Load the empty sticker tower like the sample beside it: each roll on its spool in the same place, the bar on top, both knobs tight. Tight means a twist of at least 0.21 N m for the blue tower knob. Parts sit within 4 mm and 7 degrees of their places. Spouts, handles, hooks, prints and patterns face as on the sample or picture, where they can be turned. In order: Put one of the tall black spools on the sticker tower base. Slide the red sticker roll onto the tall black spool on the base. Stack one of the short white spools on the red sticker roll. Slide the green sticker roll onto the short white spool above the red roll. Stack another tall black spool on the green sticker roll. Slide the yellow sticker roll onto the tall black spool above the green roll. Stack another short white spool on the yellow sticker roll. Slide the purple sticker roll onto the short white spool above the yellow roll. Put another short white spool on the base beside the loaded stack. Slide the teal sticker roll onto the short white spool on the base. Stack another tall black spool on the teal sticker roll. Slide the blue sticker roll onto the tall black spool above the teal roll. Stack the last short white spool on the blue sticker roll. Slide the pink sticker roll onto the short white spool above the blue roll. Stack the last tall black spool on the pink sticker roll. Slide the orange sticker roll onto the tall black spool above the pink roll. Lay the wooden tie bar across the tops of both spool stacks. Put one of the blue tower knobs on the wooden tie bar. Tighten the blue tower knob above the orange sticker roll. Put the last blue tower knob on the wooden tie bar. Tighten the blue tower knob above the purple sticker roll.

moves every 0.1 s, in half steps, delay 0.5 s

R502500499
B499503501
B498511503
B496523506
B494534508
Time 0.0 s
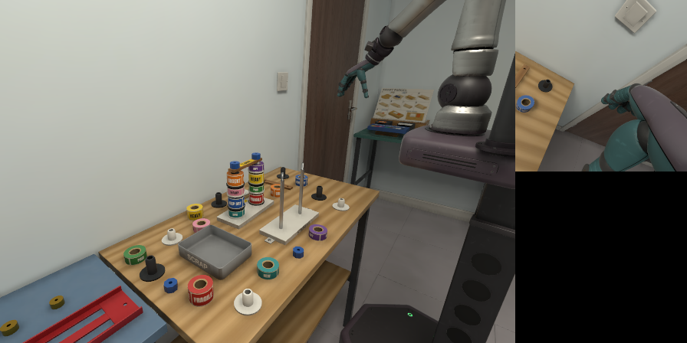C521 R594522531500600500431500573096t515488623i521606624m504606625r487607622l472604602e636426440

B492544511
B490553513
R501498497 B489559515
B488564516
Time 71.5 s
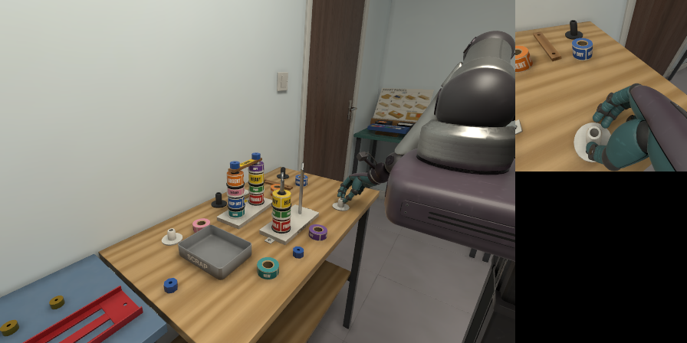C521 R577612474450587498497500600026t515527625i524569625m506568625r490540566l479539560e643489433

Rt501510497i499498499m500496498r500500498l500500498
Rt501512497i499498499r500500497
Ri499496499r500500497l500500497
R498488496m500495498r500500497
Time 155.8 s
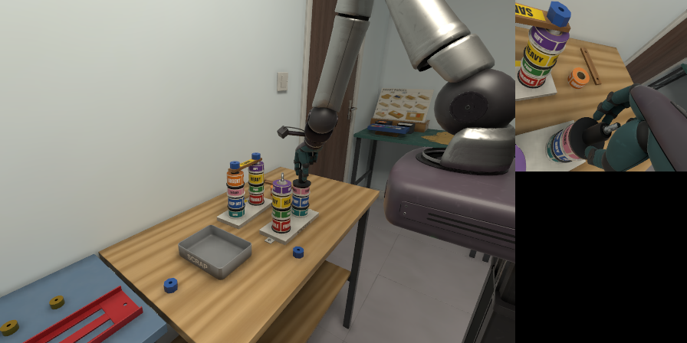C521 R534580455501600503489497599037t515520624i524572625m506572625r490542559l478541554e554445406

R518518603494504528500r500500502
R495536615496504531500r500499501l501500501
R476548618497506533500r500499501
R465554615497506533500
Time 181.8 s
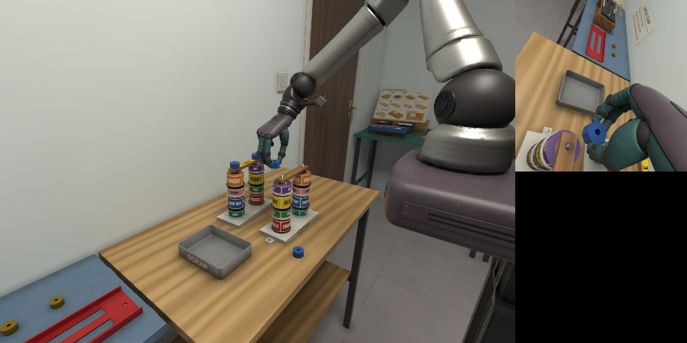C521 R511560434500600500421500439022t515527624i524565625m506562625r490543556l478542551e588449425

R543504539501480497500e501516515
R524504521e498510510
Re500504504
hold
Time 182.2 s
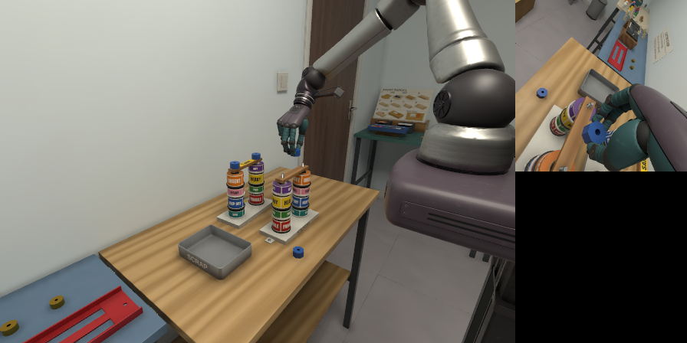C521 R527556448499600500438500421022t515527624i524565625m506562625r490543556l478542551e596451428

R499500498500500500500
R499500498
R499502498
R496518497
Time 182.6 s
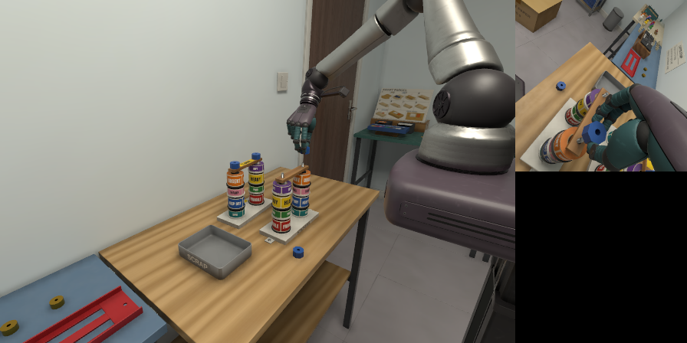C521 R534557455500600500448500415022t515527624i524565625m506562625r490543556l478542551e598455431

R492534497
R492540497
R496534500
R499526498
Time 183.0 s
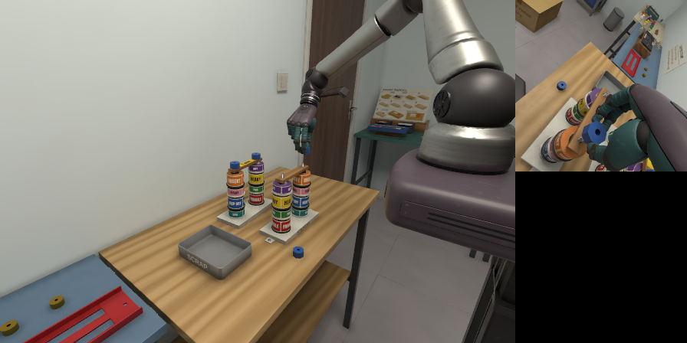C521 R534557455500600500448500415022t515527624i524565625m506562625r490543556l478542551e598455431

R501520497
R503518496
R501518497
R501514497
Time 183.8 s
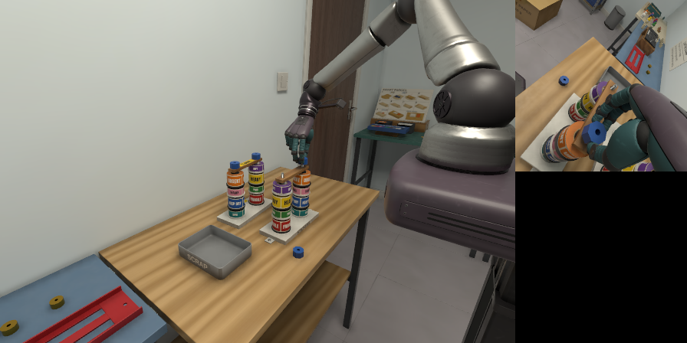C521 R533567455500600500448500415022t515527624i524565626m506562625r490543556l478542551e596460436

R503500496498514501500t503527491i498486496m500490496r500500501l501499501
R507502496498528501500t505540482i497479492m500483492
R507502496498548501500t506543480i497478491m499482491
R506500495500564500500t507543479i497477490m499480490r500500499
R504500495500588500500i497477491
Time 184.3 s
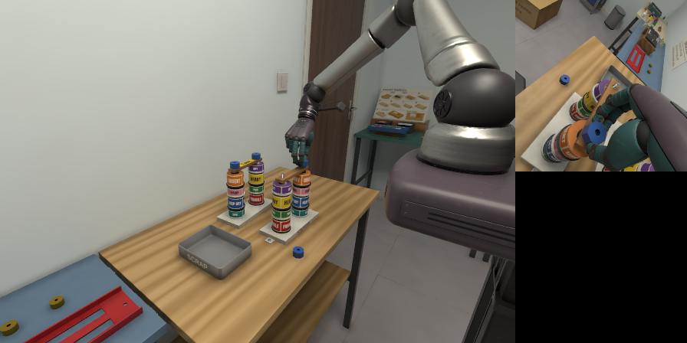C521 R533568455500600500448500415022t515526624i523565625m506562625r490543556l478542551e596461437

R504500495499608498500t510543479l500501499
R506500495499622498500i496479491
R506500495499628498500t515543479
R504500495500630500500
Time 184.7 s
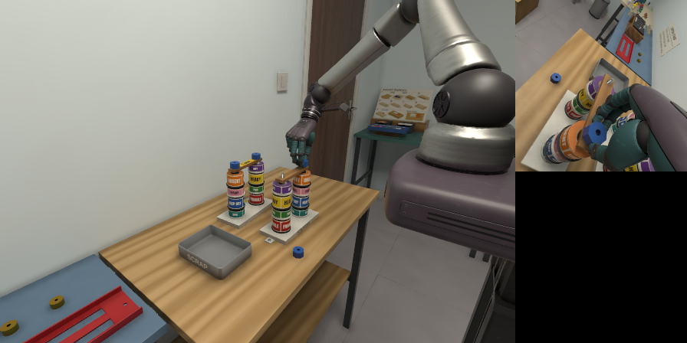C521 R533568455499600499433499426020t512528624i523564625m505562625r490543557l479541552e598459435

R503500494500630500500t517544478m495478489
R505500493497630499500
R503500494497630499500e496500502
R501500493497630499500i499476491m504485492
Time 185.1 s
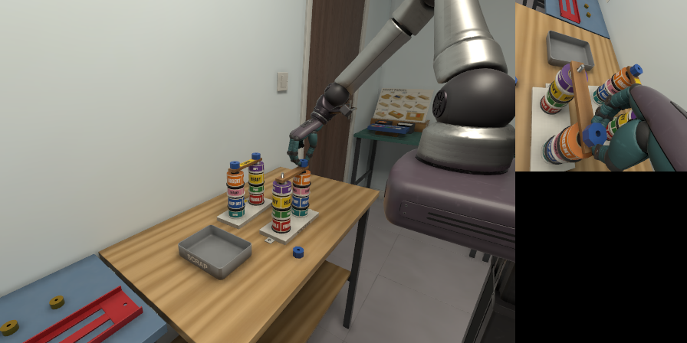C521 R533568455499600500402499480020t507528624i523562625m510562625r490543556l478542551e605452428

R497500490499630498500t508543478i499475490m505488494e444510527
R495500491499630498500e419514531
R494500492499628498500t505543479m502486493e407522535
R492500493500628500500e403528535
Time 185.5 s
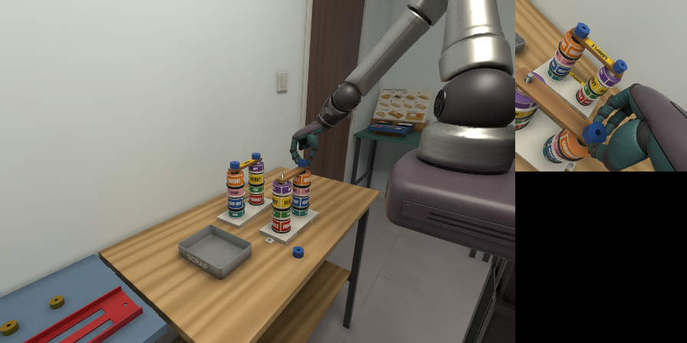C521 R534568456499600500417500556018t515528624i521565625m500557624r490543556l478542551e608447421

R491500496500628500500e406536535
R492500497500630500500t503542479e413542536
R493500499500630500500
R493500499498630501500
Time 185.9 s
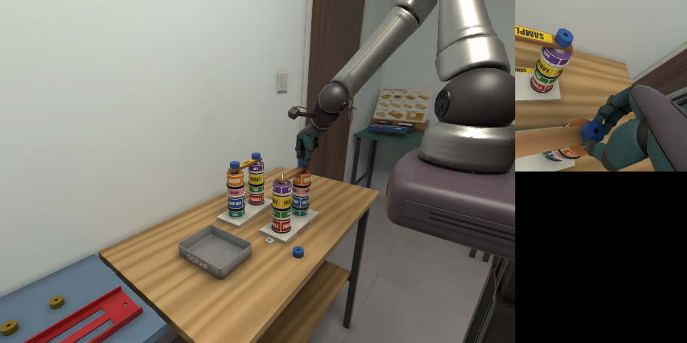C521 R535568455499600499481500598019t519528624i521566625m504558625r490543556l478542551e601448424

R494500501498630501500
R495500503498630501500t503542479m502485492
R497500504500630500500e478550532
R498500505500630500500
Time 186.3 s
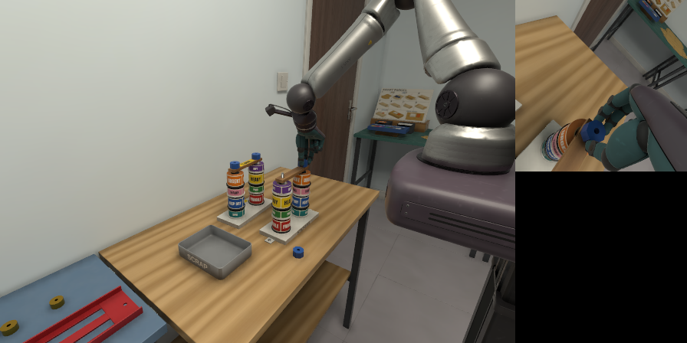C521 R535568454500600500555500584019t517528624i520566625m503558625r490543556l478542551e586453430

R498500505500626500500t501533487i500480493m500488494
R501500506501606502500t500512497i500493498m500495498
R503500505503580501500t501499500i499501500m499500500
R504500503503546501500t503497500i499503500m500502500
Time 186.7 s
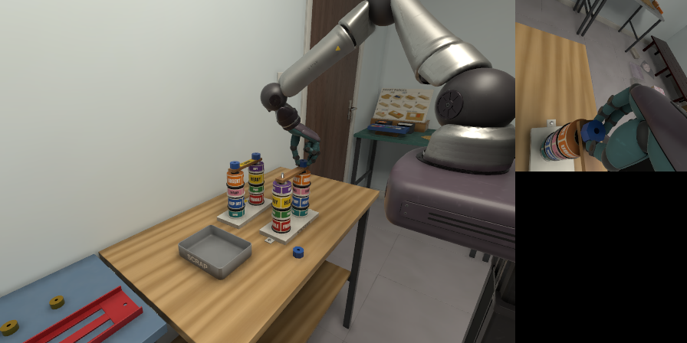C521 R534568454500600499598500521019t517528624i521566625m505559625r490543556l478542551e576461435

R504500503500522500500t503496500i499505500m500504500
Rt502492500i500511500m501513500r500500503l500498503
Ri501507500m501514499r500499504
Rt499497500i502501500m501509500r500498507l501498506
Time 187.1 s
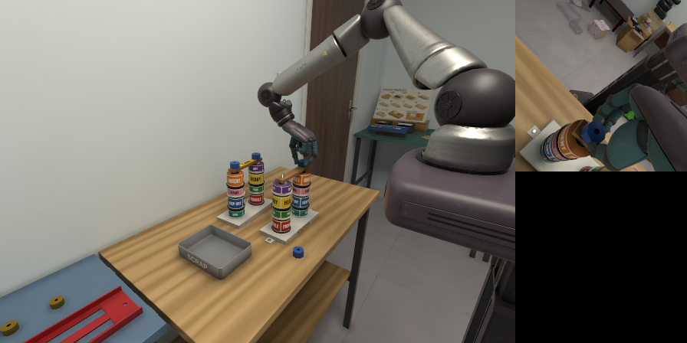C521 R533568454500600499588500453021t514527624i522566625m505560625r490543556l478542551e576468440

Rt499501500m501501500r500499504l500500504
Ri501498500r500500503l500500502
R502498499502488499500r500500502l500500502
R502500499503466501500
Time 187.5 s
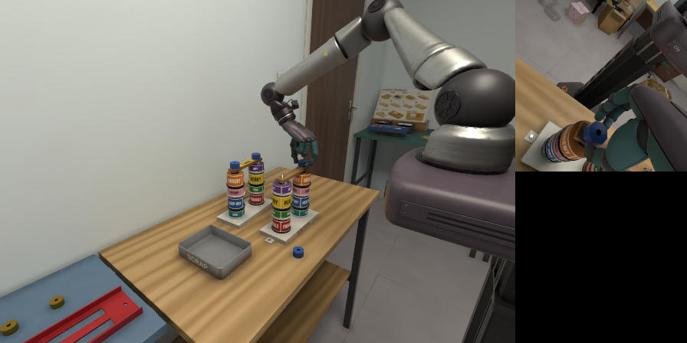C521 R534569455500600499580500441037t516520624i521575626m505570625r490542558l478541552e577469441

R501500497501434502500r500500502
R501498497501404502500r500500502l500500501
R501498497500384500500
R499498498502376499500r500499501
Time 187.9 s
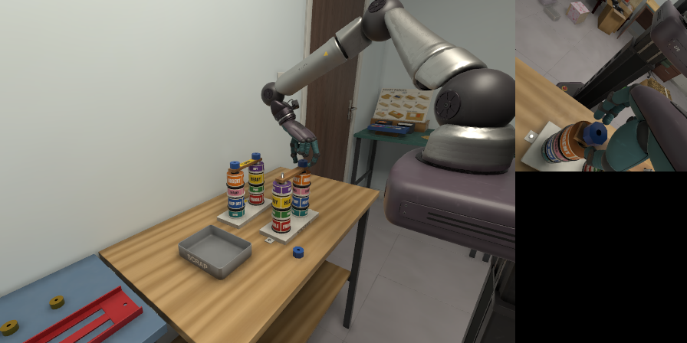C521 R534568455500600499580500441039t516520624i523574625m506574625r490541563l478540557e577469441

R502498499502374499500l501499501e515464477
R499498498502374499500
R502498499500374500500
R501498497501374502500
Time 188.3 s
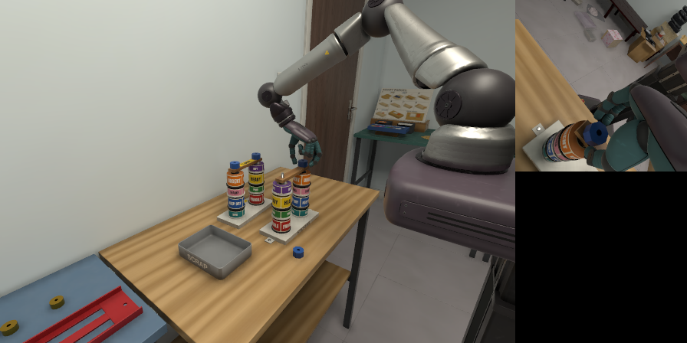C521 R534569455499600499598501479039t515520624i523574626m506574625r490541566l478540559e576467439

R502498499501374502500
R501498497501374502500e576460468
R502498499501374502500
R504500498501374502500
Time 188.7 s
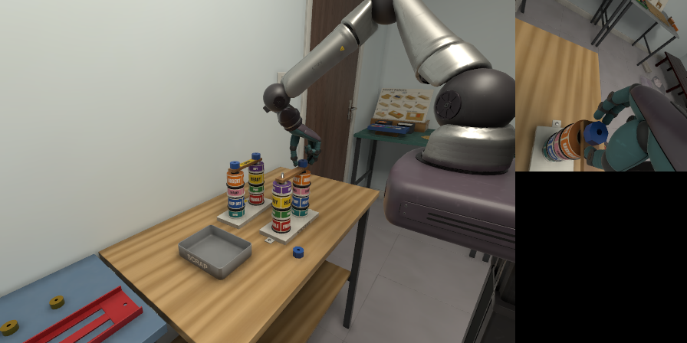C521 R534569455500600500585500553039t515520624i523574626m506574625r490540566l479539560e578460435

R504498498501374502500e594480469
R504498498501374502500
R502498499501374502500
R503498501501374502500
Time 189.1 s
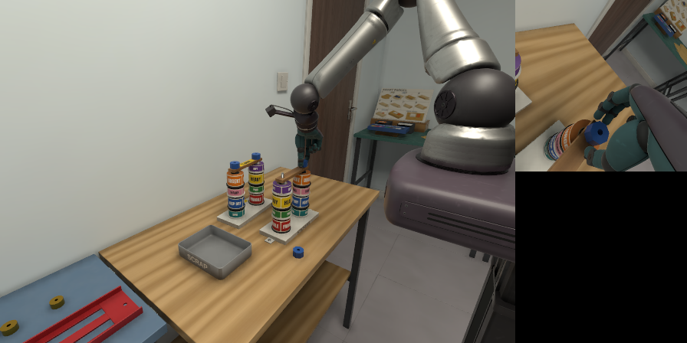C521 R533568455500600499524501597039t515520624i523574625m506574625r490540566l479539560e588452429

R503498501501374502500
R504498503501374502500
R504498503499374503500e482516523
R504500503499374503500
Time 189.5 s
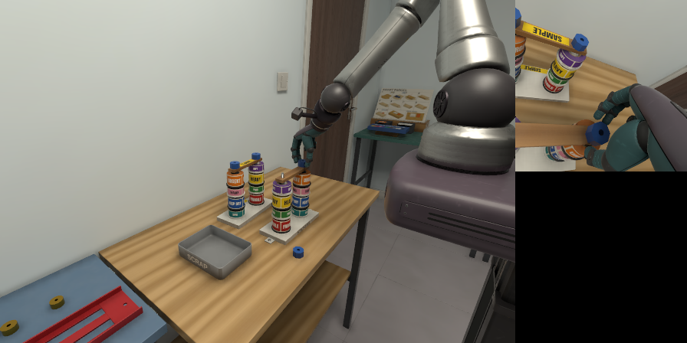C521 R533568455500600499449501586039t515520624i523574626m506574625r490540566l479539560e603448424

R504500503498374501500
R504500503500374500500
R502498504500374500500
R502498504500374500500
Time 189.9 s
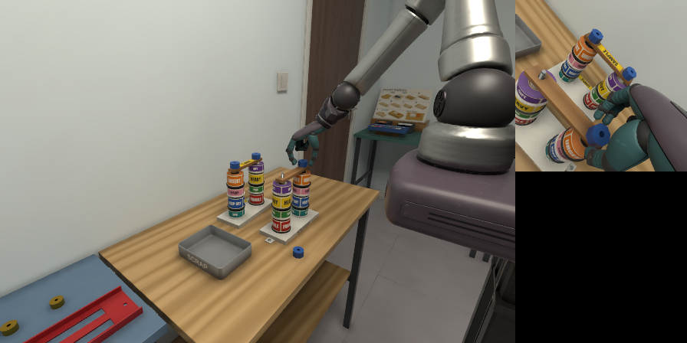C521 R533568454500600500404500526039t515520624i523574625m506574625r490540566l479539560e607447421

R499498503500374500500
R501500502500374500500
R498500501500374500500
R498500501500374500500e419534522
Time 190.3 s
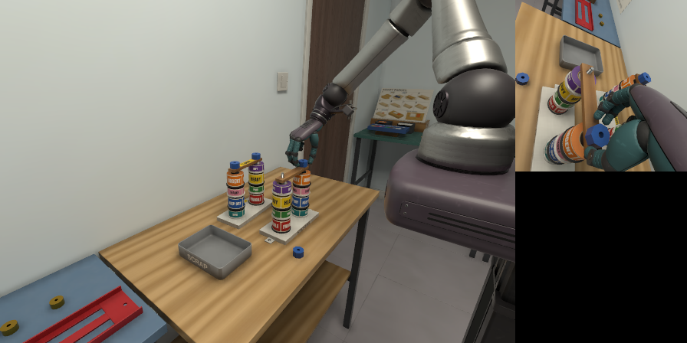C521 R534569454499600500413500451039t515520624i523574626m506574625r490540566l479539560e603453429

R497498499500388500500t500505500i500495500m500495500
R497498499501410497500
R497498499502440499500i500495500m500495500
Rt499499500i500495500m500495500
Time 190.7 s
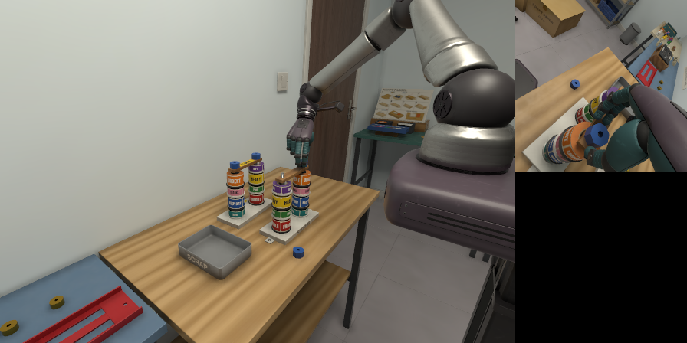C521 R534569455499600500472500404039t515520624i523574626m506574625r490540566l479539560e594462438

R499498498500488500500i500495500m500495500
Ri500494500m500495500
Rt500507499i500496499m500497499
R500500500t502525493i499489496m500490495r500500498l500500498
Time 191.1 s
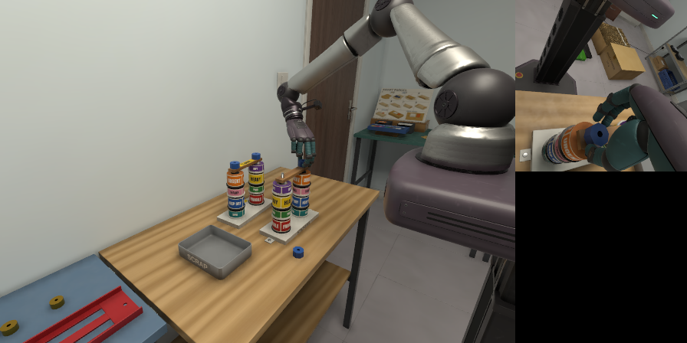C521 R534568455499600499535500406031t516523624i523569626m506569625r490540566l479539560e582467440

Rt504539484i497481492m499483491r500500497
R500500500500508500500t505541481i497478491m499481490r500500497l501500497
R502498499502522499500t505541481i496477490m499480490r500500497
R502498499502540499500r500500497l501501497
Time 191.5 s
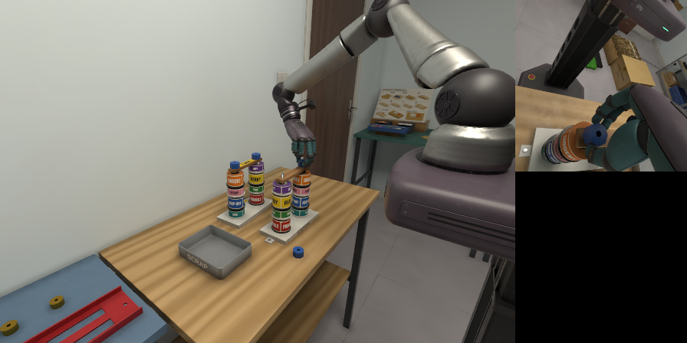C521 R534568455500600499544499410027t515522624i524565626m506565626r490540566l479539560e580467440

R502500499502556499500i496477491m500479490r500500497
R500500500500576500500r500500497l500500498
R502500499501602502500r500500497l500500498
R502500499501622502500
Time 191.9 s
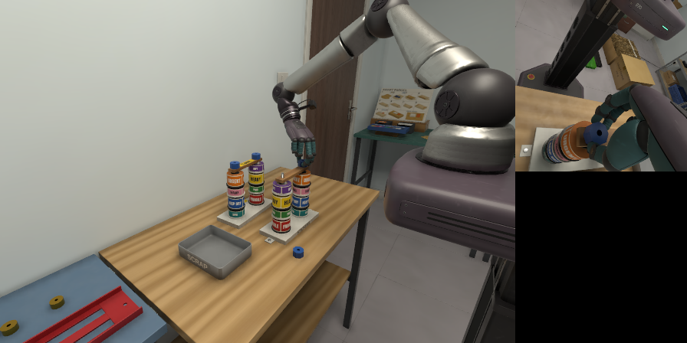C521 R534569455500600499542499409022t515527624i525564625m506564624r490540563l479539557e580467440

R503500501501632502500
R502500499500634500500t509541481r499501498l500501499
R503498501500634500500
R502498499500634500500t511541480l500501499
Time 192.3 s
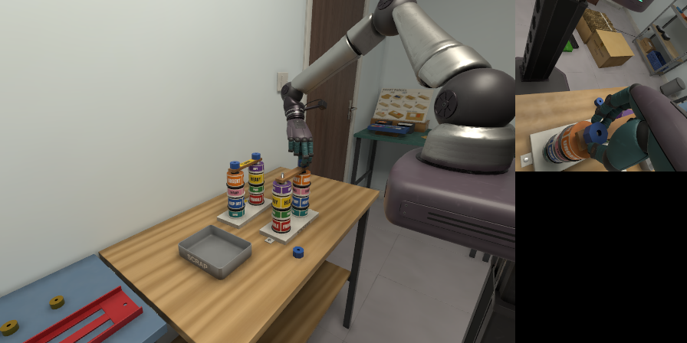C521 R534569455501600500507500400022t513527624i525564625m508564625r491540560l479539554e584466440

R502498499500636500500
R502498499501636502500t512541480m496478489r500502499l500501499
R502498499503636501500
R502498499502634499500t510539482i496480492m499481491
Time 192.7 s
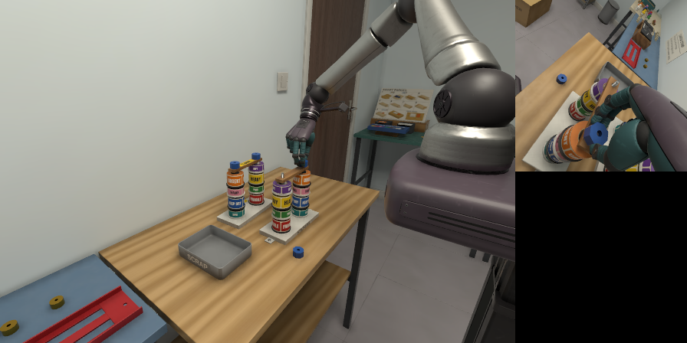C521 R534569455500600500434500424022t511527624i525563625m509564625r490540557l479540552e596459436

R503500496500634500500t507540482i496478491m503487494r500501499
R502500495500634500500t505541480i496476490m503487493
R501500493500632500500t504542480i495476490m501486493e482512518
R498500492500632500500m500485492
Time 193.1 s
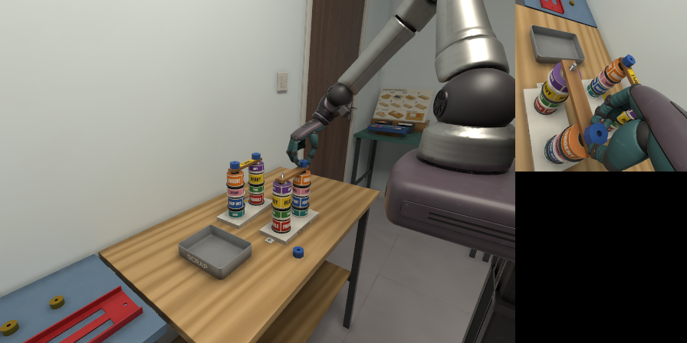C521 R533569455500600500400500496021t514527624i525563625m504562624r490542556l478541551e604450426

R496500493500632500500e417514532
R497500495500634500500e403520535
R498500496500634500500
R498498496500634500500
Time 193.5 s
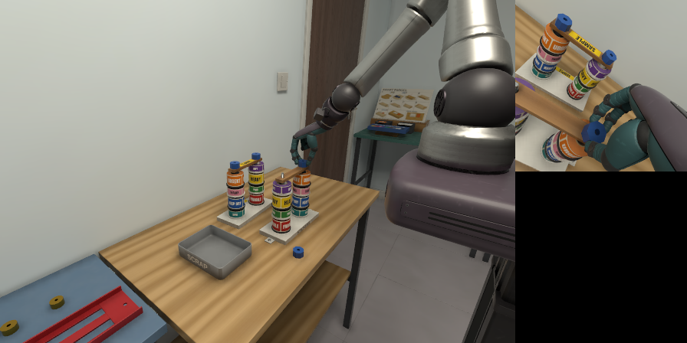C521 R534568456500600500429500570020t518527624i528563625m505561624r490543556l478542551e609448422

R496498497499634498500e416544537
R497498499497634499500
R497498499498634501500t505541480i493476489m502484492
R497498499500634500500
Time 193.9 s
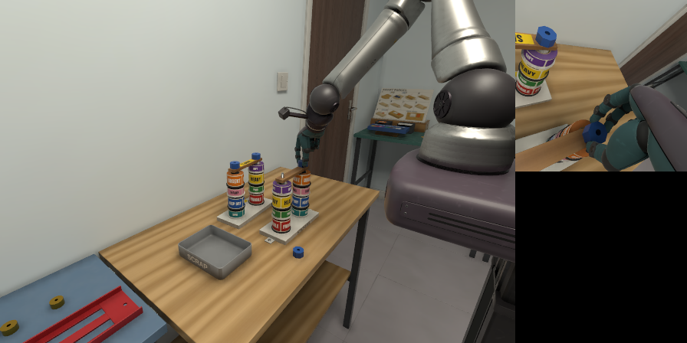C521 R534569455500600500502500600020t516527624i527563625m503561624r490543556l478542551e597450427

R499498498500632500500
R498498501500632500500i503476490e483548532
R499498503501634502500
R499498503501622502500t501522493i503486496m500492497
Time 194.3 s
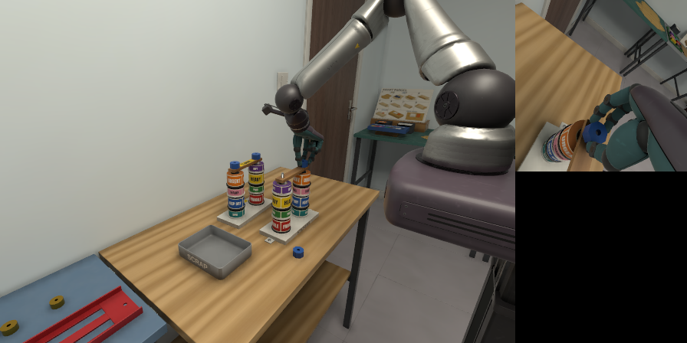C521 R534569455500600500574500567020t516527624i526564625m503561624r490543556l478542551e582457433

R500498504503598501500t500501500i498500500m499500500
R502498504500564500500t500498500i497502500m499502500
R502500504500534500500t501497500i497504500m500504500
R501500502t501493500i499509500m500510500r500499502l500499501
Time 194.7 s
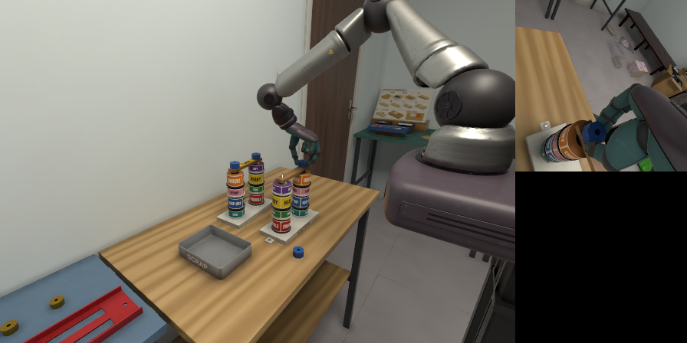C521 R534569454500600500600499494021t517527624i517565625m505561624r490543555l478542551e575465437

Rt500494500i502506500m501510501r500498506l501497503
Rt499497500i504503500r500499504l501498505
Rt499500500i506500500r500499503l500499503
R500500500501486502500t499502500m501501500r500499505l500500502
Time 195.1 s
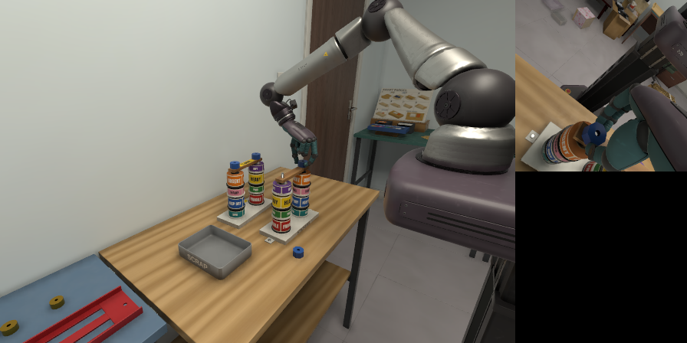C521 R534568455501600500582499443026t516524624i516567625m504563625r490543555l478542551e577469441

R502500499501464502500i503500500l500500502
R502498499500432500500m501500500r500500504
R501498497500400500500l500500502
R501498497502380499500
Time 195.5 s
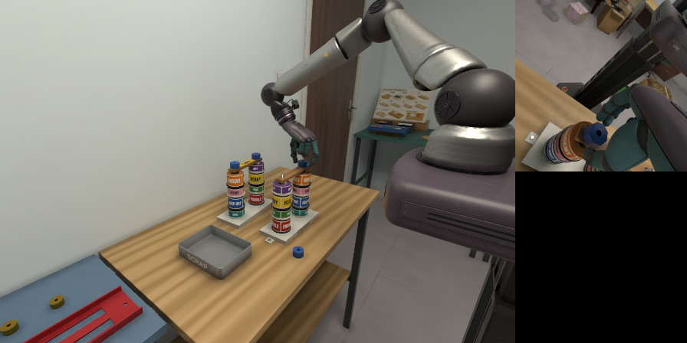C521 R534569455501600500580499440040t516519624i519573626m505573625r490541560l479539555e578470441

R501498497502370499500l501500502
R502498499502368499500e518460475
R502498499500368500500
R502498499500368500500
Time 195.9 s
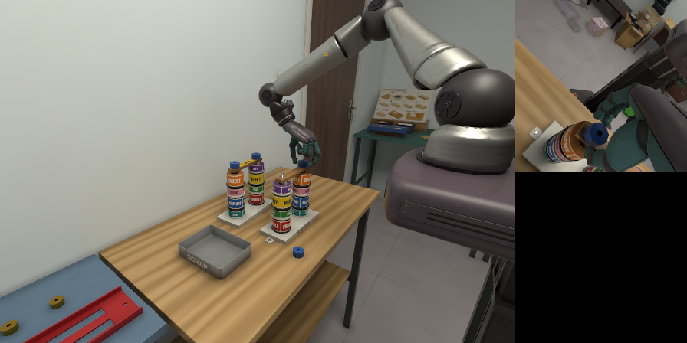C521 R534569455500600500593500462038t515520624i523573626m506573625r490540565l478539557e577469441

R501498497500368500500
R501498497500368500500e569456469
R501498497500368500500
R502498499500368500500
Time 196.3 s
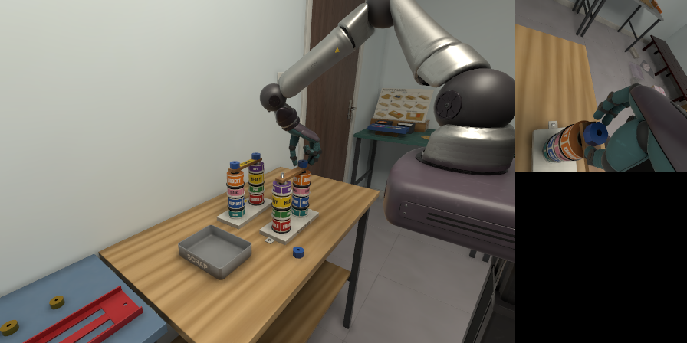C521 R534569455500600500592500539038t515520624i523573626m506573625r490540566l479539559e576462436

R502498499501368502500e597474465
R502498499501368502500
R504498498501368502500e588490470
R504498498501368502500
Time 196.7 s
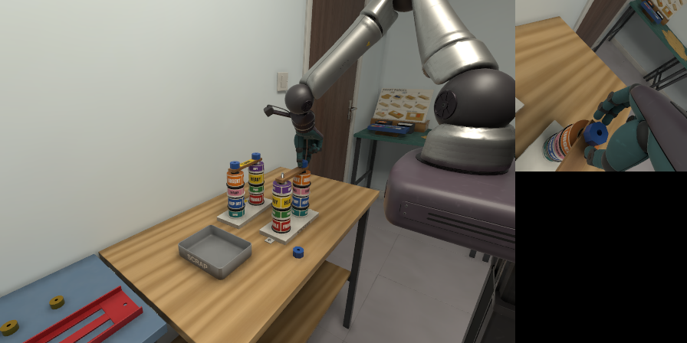C521 R534569455500600500536500593038t515520624i523573626m506573625r490540566l479539559e586454431

R503498501499368503500
R501498502499368503500
R502498504498370501500e471506513
R504498503500370500500
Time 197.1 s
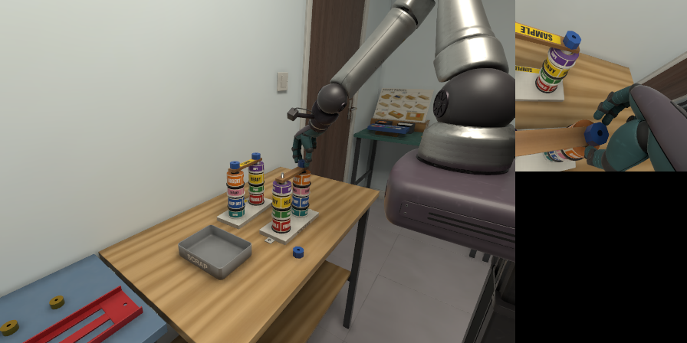C521 R533569455501600500457500590038t515520624i523573626m506573625r490540566l479539559e601449425

R504498503500368500500
R504500503498368501500e464548557
R504500503497368499500
R502500504499370498500
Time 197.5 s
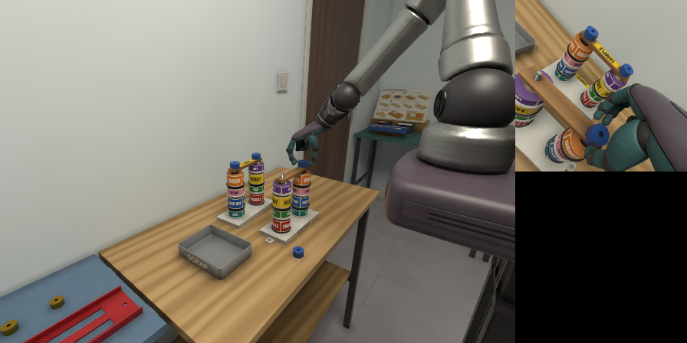C521 R533569454500600501405500531038t515520624i523573626m506573625r490540566l479539559e607447421

R501498502499370498500
R501498502500370500500
R499498503499368498500
R498500501499382498500t500505500i500494500m500495500
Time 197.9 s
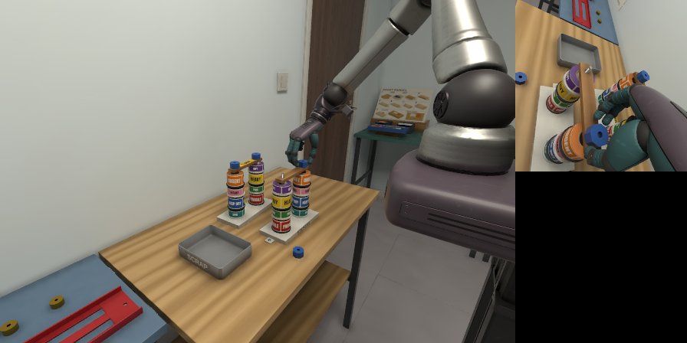C521 R534569454500600501412500453038t515520624i523573626m506573625r490540566l479539559e602452428

R496500500499404498500
R497498499500438500500t500505500i500494500m500494500
R497498499500468500500t500501500i500494500m500494500
Rt499499500i500494500m500494500
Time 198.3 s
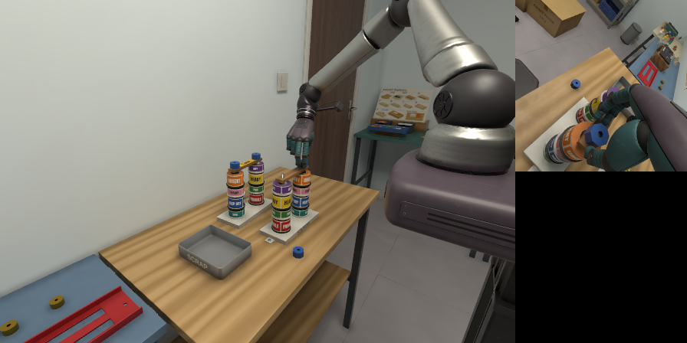C521 R534568455500600500472500404038t515520624i523573626m506573625r490540566l479539559e592461437

Rt500507499i500496499m500496499
R500500500t502525492i499489496m499490495r500500498l500500498
Rt504540483i497482492m499483491r500500497
R500498500500514500500t505542480i497479492m499480490l500500497
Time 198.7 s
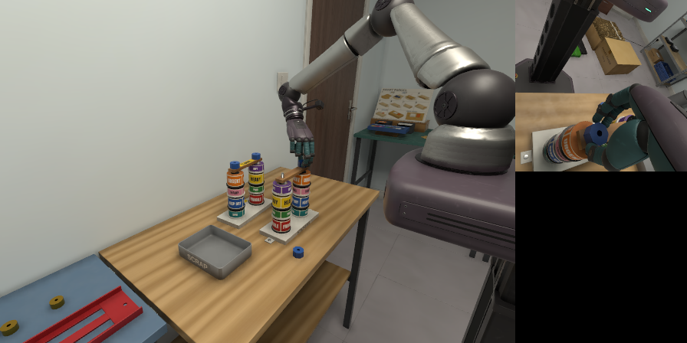C521 R534569455500600500526500404028t516525625i523567626m506567626r490540566l479539559e582466440

R501498497500538500500t505541480i496478491m500479490r500500497
R501498497502570499500m500479490r500500497l501501498
R503498496503600501500r500500497l501501498
R502498499501620502500t505541480r500500497l500501498
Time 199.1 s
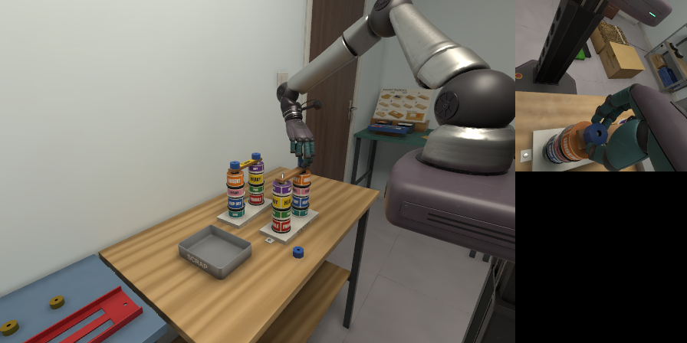C521 R534569455500600500529500404023t516527624i524564625m506565625r490540565l479539558e581467440

R502498499501630502500t504539482i498479492m497480491l500500498
R502498499500632500500t504540481r500501497l500500498
R502498499500632500500t504541480i497478492m498479490l500501498
R501498497501632502500i496478491
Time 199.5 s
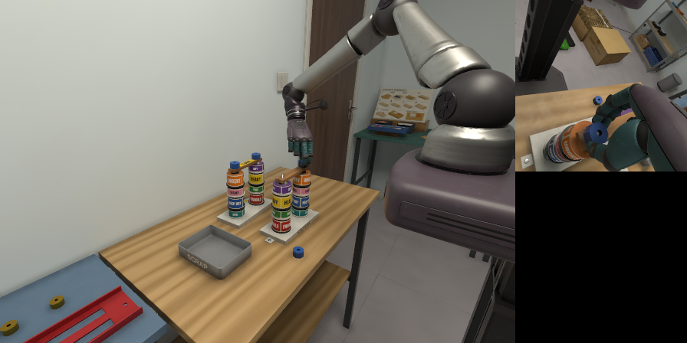C521 R534569455501600500503500400022t516528624i523564625m508565625r490540561l479540555e584466440

R499498498501634502500r499501499l500501499
R500498500501634502500
R500498500501632502500
R500498500502632499500t503541480i498477491m503482491r500502499
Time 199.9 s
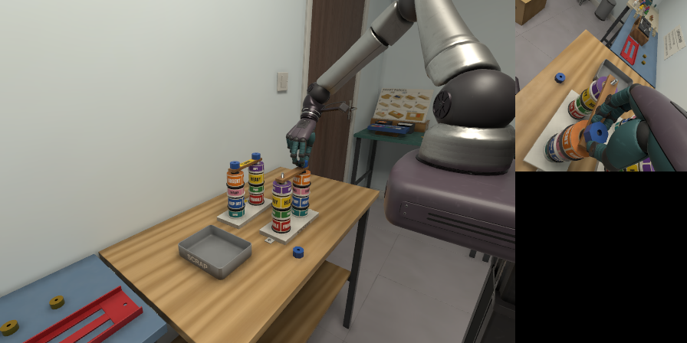C521 R534569455501600500432501427021t516528624i524564625m504564625r491541558l479540552e596459435

R502498499502632499500e530496489
R502498499502632499500
R501498497500632500500e491520527
R501498497500632500500
